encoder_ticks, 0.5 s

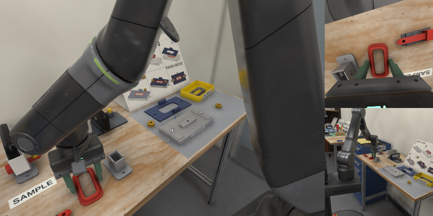R joints -53 39 91 0 49 -133, 401 339 16, 0 0 -100, -9 100 0, 58. Torso joints 449. Base. Camera 42 321 440, 73 -43 -53, -49 -87 2
1451,2497,3086,2048,2609,537,58,449,0,0,2048

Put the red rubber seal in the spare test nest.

1450,2497,3085,2048,2611,538,51,449,0,0,2048
